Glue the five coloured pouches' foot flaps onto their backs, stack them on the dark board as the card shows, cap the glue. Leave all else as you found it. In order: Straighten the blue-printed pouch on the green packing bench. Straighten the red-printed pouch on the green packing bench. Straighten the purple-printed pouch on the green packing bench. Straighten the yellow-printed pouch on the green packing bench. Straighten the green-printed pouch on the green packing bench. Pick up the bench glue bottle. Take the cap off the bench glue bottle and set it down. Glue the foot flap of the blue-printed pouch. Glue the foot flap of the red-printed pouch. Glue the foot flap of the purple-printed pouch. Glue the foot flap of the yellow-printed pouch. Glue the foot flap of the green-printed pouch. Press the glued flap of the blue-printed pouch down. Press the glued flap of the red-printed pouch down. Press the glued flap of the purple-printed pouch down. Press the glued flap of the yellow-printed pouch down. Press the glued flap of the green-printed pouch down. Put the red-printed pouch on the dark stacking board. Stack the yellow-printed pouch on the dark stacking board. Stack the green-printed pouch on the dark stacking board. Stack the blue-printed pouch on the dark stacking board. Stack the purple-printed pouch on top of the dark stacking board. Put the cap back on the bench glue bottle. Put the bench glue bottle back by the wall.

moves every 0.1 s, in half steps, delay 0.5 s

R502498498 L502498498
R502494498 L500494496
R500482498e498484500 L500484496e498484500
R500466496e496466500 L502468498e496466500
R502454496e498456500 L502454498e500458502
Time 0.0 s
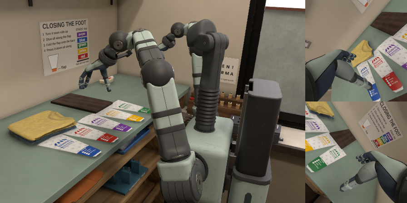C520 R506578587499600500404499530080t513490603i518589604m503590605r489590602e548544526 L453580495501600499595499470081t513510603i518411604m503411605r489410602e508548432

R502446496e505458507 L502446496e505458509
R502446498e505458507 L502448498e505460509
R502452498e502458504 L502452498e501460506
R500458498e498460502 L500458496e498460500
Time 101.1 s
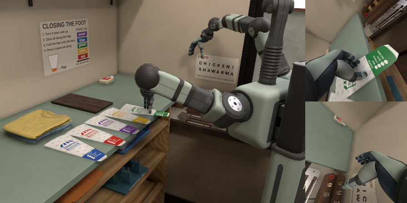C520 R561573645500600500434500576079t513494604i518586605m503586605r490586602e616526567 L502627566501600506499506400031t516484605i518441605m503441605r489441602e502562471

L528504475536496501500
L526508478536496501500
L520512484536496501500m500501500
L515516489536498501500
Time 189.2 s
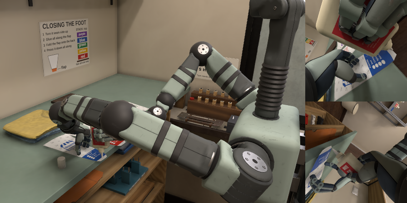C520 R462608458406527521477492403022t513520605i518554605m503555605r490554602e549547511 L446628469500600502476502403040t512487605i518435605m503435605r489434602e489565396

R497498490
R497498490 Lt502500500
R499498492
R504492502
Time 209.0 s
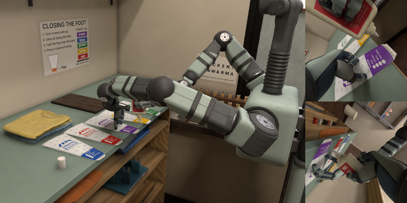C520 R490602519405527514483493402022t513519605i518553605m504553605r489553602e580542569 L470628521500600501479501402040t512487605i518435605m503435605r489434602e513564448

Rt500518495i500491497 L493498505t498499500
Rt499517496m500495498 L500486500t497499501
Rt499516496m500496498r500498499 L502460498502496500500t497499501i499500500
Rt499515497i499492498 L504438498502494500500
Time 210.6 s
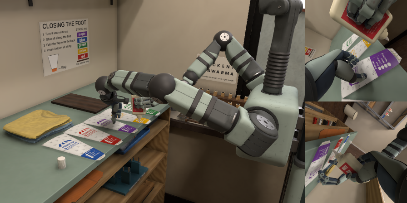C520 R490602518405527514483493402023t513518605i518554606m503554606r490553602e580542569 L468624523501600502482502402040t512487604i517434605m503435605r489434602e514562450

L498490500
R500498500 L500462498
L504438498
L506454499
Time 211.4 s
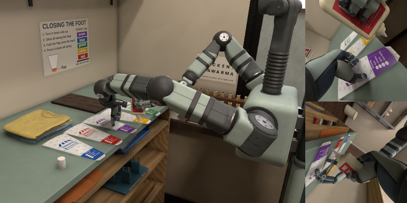C520 R489602519405527514483493402023t513518605i518554606m503554606r490553602e580542569 L467624523501600502480502402040t513487604i517435605m503435605r489434602e513564451

hold
B500496500
B500484500
R504498502 B499468500
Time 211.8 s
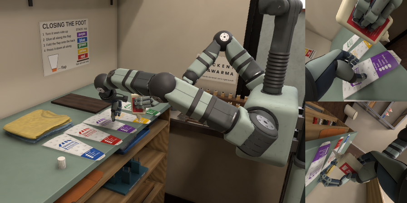C520 R490602519405527514483493402023t513518605i518554606m503554606r490553602e580542569 L467620523501600502480502402040t513487604i517435605m503435605r489434602e514562451

B499457500
B499454500
B499461500
B499475500
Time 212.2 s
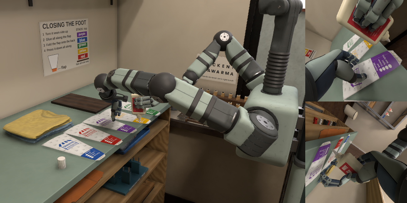C520 R490602519405527514483493402023t513518605i518554606m503554606r490553602e580542570 L468620524501600502480502402040t512487604i517435605m503435605r489434602e514562451

hold
hold
hold
hold
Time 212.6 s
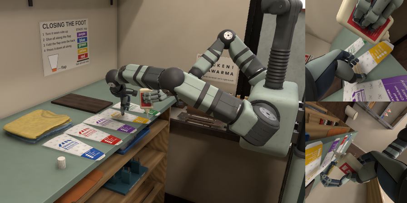C520 R498601537405527514483492402023t513518605i518554606m503554606r490553602e588542585 L476620542500600501480501402040t512487604i517435605m503435605r489434602e521562467

hold
hold
hold
hold
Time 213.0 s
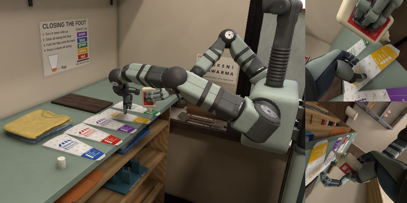C520 R499602539405527514483493402023t513518605i518554606m503554606r490553602e590542590 L477620543501600502480502402040t513487604i517435605m503435605r489434602e524562472

R499516492502488498500t498517496i499492498m501495498r499498499 L516526501500490500500
R495534487502480498500t499526492i499487496m501492497r500497499 L530552505500480500500
R495534491502484498500t501534487i499482493m501490495r500496499 L522546502500486500500
R498524496500492498500 L510526501
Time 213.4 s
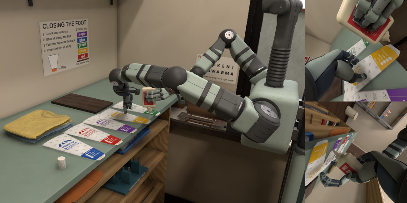C520 R500602540405527514483493402023t513518605i518554606m503554606r490553602e590542590 L477620544501600502480502402040t513487604i517435605m503435605r489434602e524562472

R502516496500496500500t502534486i499481493m500489495 L504510498
R502514496r500495498 L504506498
R498508496
R497502494 L502506498500500500500t501500500
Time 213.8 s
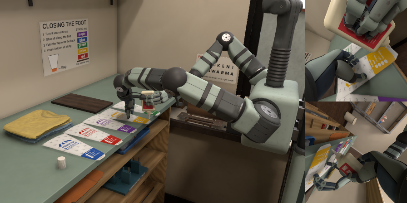C520 R499606538404528506492494401022t512519605i518554606m504554606r489553602e587545591 L481627545501600502489502401040t512487604i517435605m503435605r489434602e523562469

R497498490
R499498490 Lt502499500
R499498490
R499498492
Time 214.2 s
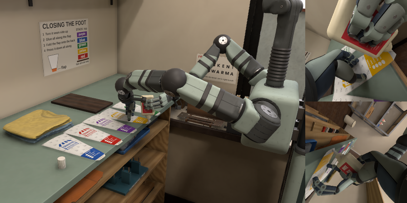C520 R498610537404528504495494400022t512519605i518554606m503554605r489553602e585549592 L481629545500600502489502401040t512487604i517435605m503435605r489434602e523562468

R502492502 Lt502500501
R507488513
R508496517
R507506513
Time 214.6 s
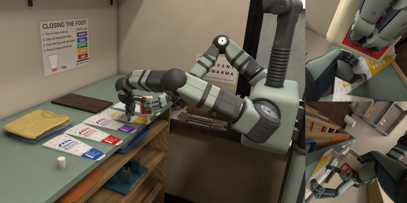C520 R498610535404528504495494400022t512519605i518554606m503553605r489553602e583549591 L481629545500600502490502401040t512487604i517435605m503435605r489434602e523562468

R505506511
R505502511
R505498511
R505498511 Lt502500500
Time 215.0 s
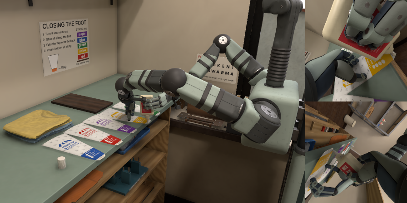C520 R498609536404528504495494400022t512519605i518554606m503553605r489553602e584548591 L481628545500600502490502401040t512487605i517435605m503435605r489434602e523562468

R505498511
R505498509
R503498508
R503500508
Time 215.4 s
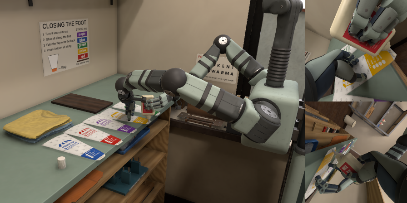C520 R499610539404528504495494400022t512519605i518554606m503553605r489553602e585549593 L481628545500600502490502401040t512487605i517435605m503435605r489434602e523562468

R505500511 Lt503500500
R505498511
R505496509
R505496509
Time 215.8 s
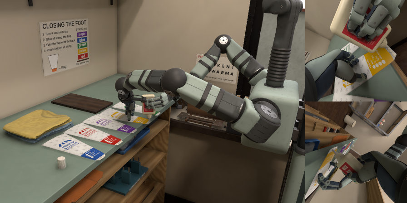C520 R500610541404528504495494400022t512519605i518554606m503553605r489553602e586549594 L481628545500600502490502401040t512487605i517435605m503435605r489434602e523562468

R503490506r501496499
R502480502
R502460498
R502448498
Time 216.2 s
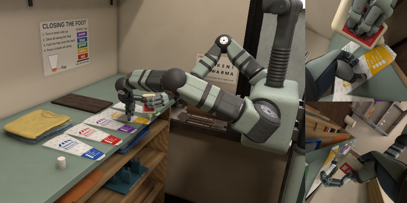C520 R500610543404528504495494400022t512519605i518554606m503553605r489553602e587549595 L481628545500600502490502401040t512487604i517435605m503435605r489434602e523562468

R500462498
hold
hold
R502498500
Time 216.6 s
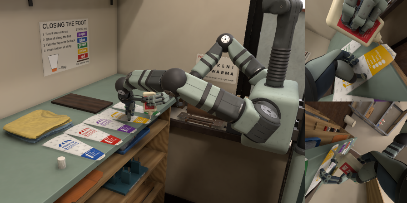C520 R501607544404529503495494400022t512519605i518554606m503554605r489553602e589548596 L481629545500600502489502401040t513487604i517435605m503435605r489434602e523562468

Rt501531488i499482493m501490496r500496499 L502506500
Rt500526492i499485495m501491497r500497499 L498506502500506500500
Rt500523493i499487496m501492497 L492506503500512500500
Rt499520494i499488496m500493497r500498499 L489506505500516498500t500499500
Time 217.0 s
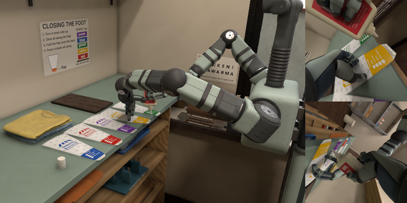C520 R501601544404528504495494400022t512519605i518554606m503554605r489553602e592543594 L481629545500600502489502401040t513487604i517435605m503435605r489434602e523562468

Rt499519495i499489497m500493498 L489504505500516498500t498498500
Rt499517496i499490497m500494498 L494498501t496498500
Ri500491497r500499500 L498488500
Rt500516496 L502460498502494502500t496499500
L504438498502490502500t498500500
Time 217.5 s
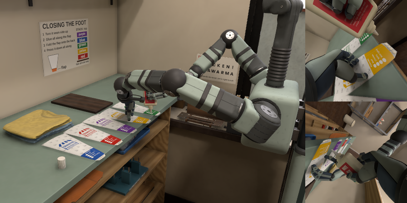C520 R501601544404528504495494400022t512519605i518554606m504554606r489553602e593543594 L480629545500600501485501401041t516488604i517435605m503435605r489434602e523564470

Rt500516497i499492498m500495498 L504454498502492500500t500501500
Rt500515497
hold
L502500498
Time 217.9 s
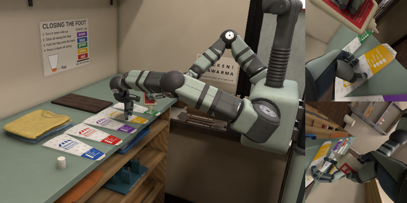C520 R500601544404529504495494400023t512518605i517554606m503554606r489554602e593543595 L478628546501600501479501402039t514486604i517435605m503435605r489434602e523566474

hold
R506498503 L506496505
R516498528500506498500 L523490536500502500500
R527498555500510498500e535500533 L544482570
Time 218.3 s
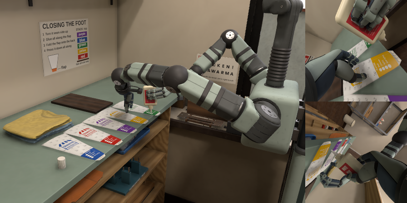C520 R501601544404528504495494400023t512518605i518554606m503554606r489554602e593543595 L478619546500600502484502401039t513486604i517435605m503435605r489434602e524561472

R536496570498512498500 L554476587498504502500
R536496572498510498500 L552478587
R534498567500510498500 L543504572500502500500
R528498561500510498500 L533528553502502500500
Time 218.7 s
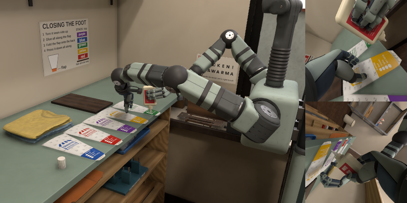C520 R501601544404528504495494400023t512518605i517554606m503554606r489554602e593543595 L478619547500600502484502401040t513487604i517435605m503435605r489434602e525561472

R517498536500508498500 L519524528502502500500
R507498509
hold
hold
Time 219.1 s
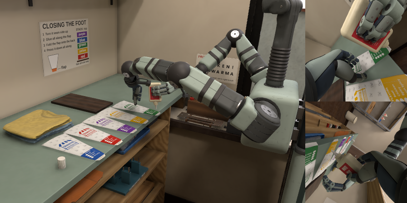C520 R507601558405530511487494401023t512518605i517554606m503554606r489554602e602542602 L488615564500600501482501402040t513487604i517435605m503435605r489434602e529560484

hold
hold
hold
L500498496
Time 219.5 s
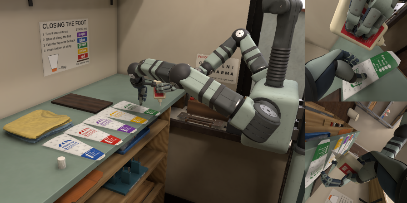C520 R511601567406531516481494402023t512518605i517554606m503554606r489554602e609542605 L493620571500600501480501402040t513487604i517435605m503435605r489434602e530563490

hold
L500500496
hold
hold
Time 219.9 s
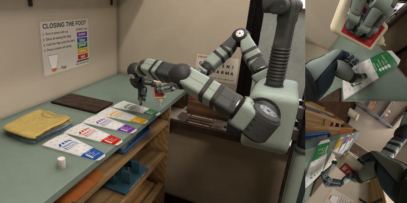C520 R511601567406531516481494402023t512518605i517554606m503554606r489554602e609542605 L492619571500600502481502402040t513487604i517435605m503435605r489434602e530563490

R495514486500496500500t501523494i500488496m500493497r501498499 L502528496
R491530471500494500500t503532488i500483493m500490496r501496499 L502554496
R488534473500494500500t503535486i499481492m501489495 L502552498
R492526481 L502528498
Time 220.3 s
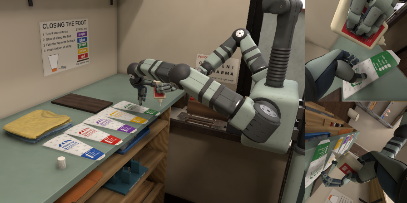C520 R511601567406531516481494402023t512518605i517554606m503554606r489554602e609542605 L492620571500600501480501402040t513487604i517435605m503435605r489434602e530563490

R501520490 L502510496
R503516494
R498510496
R497502492 L502506498
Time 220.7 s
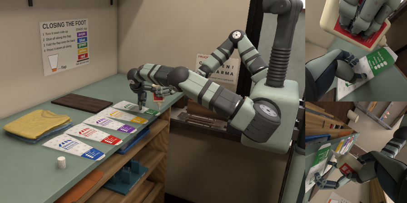C520 R509605563406532513484494401022t512519605i518553606m503553605r489553602e605544605 L492627571500600501481501402040t513487604i517435605m503435605r489434602e529566490

R497498488
R497498488
R495498489
R497498492
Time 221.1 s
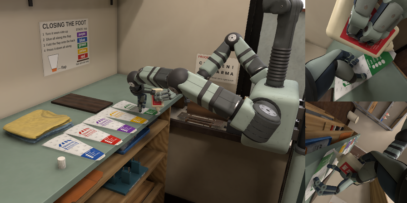C520 R509610562406531512485494401021t513519605i516554606m504553605r489553602e600547605 L492629571500600502481502402039t513487604i517435605m503435605r489434602e528567490

R502492500
R507488511
R509496515
R507506513 Lt500500501
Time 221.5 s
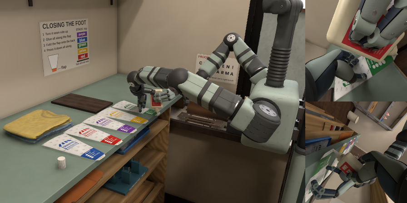C520 R508610560406531512485494401021t513519605i516554606m504553605r489553602e599548604 L492629571500600501481501402040t513487604i517435605m503435605r489434602e529567490

R505506511
R505502509
R505500507 L502506496
R505498507
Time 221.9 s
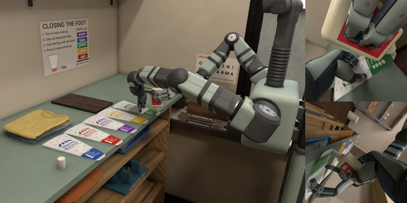C520 R508609561406531512485494401021t513519605i516554606m504553605r489553602e600547604 L492629571500600501481501402040t513487604i517435605m503435605r489434602e529567490

R505498509
R505498509t501534486i501480492r500497499
R505498509
R505498509 Lt500501499
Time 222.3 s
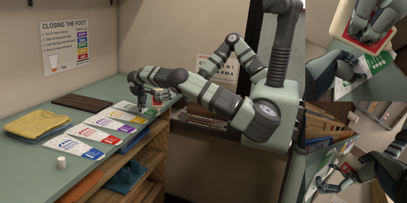C520 R509610563406531512485494401021t513519605i516554606m504553605r489553602e601548606 L492628571500600501481501402040t512487605i517435605m503435605r489434602e529567490

R503498506
R503498506
R505498509
R505498509
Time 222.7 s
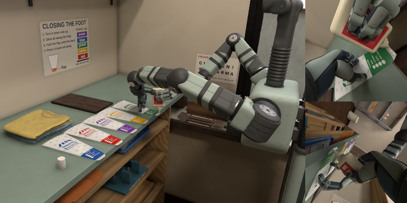C520 R510610565406531512485494401021t513519605i517554606m504553605r489553602e602548607 L492628571500600501481501402040t512487605i517435605m503435605r489434602e529567490

R504490504
R502480500 Lt501500501
R500460496
R500448496
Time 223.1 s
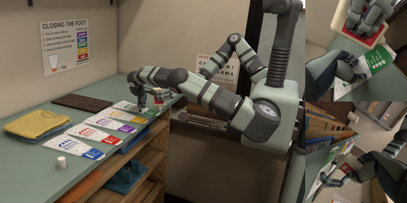C520 R511610568406531512485494401022t513519605i518554606m504553605r489553602e604548608 L492629571500600501481501402040t512487604i517435605m503435605r489434602e529567490

R500462496
hold
R500496498
R500498498
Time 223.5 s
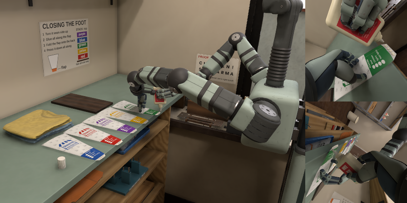C520 R512607569406531512485494401022t513519605i518554606m504553605r489553602e606547608 L492629571500600501481501402040t512487604i517435605m503435605r489434602e529567490

hold
hold
hold
R498500498
